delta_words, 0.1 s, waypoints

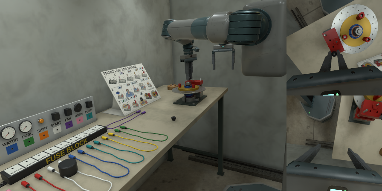R 568 211 1470, 0 100 0, -83 0 56, 118. L 309 253 1434, 0 100 0, -78 0 -63, 22. Base. Camera 394, -2 24 97, 100 9 0

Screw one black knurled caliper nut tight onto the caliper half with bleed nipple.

R right 0 tipaway 0 L right 0 cw 58 close 22 B500500500
